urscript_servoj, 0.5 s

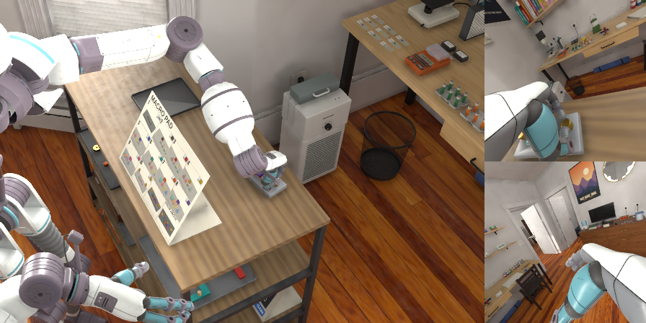R joints 48 71 -13 123 -114 61 -91, 653 -322 512, 41 70 -58, 88 -48 4, 119, tips 21 -14 152, 30 130 154, 6 130 155. L joints 93 49 -111 90 49 -87 128, 719 422 35, 3 7 -100, -26 -96 -7, 8, tips 25 -36 133, 27 -73 135, 9 -56 79. Torso joints 553. Base. Camera 990 -926 1702, -18 63 -75, 95 30 2
servoj([0.8452, 1.2319, -0.2266, 2.1456, -1.9867, 1.0669, -1.5938]) # right
rq_move(0) # right
set_thumb([0.021, -0.014, 0.152]) # right
set_index([0.030, 0.130, 0.154]) # right
set_middle([0.006, 0.130, 0.155]) # right
servoj([1.6225, 0.8487, -1.9371, 1.5740, 0.8543, -1.5108, 2.2420]) # left
rq_move(238) # left
set_thumb([0.025, -0.036, 0.133]) # left
set_index([0.027, -0.073, 0.135]) # left
set_middle([0.009, -0.056, 0.079]) # left
set_torso([0.553])
set_base([0.000, 0.000, 0.0000])

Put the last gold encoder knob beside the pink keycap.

servoj([0.8440, 1.2314, -0.2273, 2.1452, -1.9873, 1.0665, -1.5939]) # right
servoj([1.6223, 0.8486, -1.9366, 1.5733, 0.8557, -1.5105, 2.2415]) # left
rq_move(219) # left
set_thumb([0.024, -0.029, 0.134]) # left
set_index([0.026, -0.080, 0.135]) # left
set_middle([0.009, -0.056, 0.080]) # left
set_base([0.000, 0.000, -0.0002])
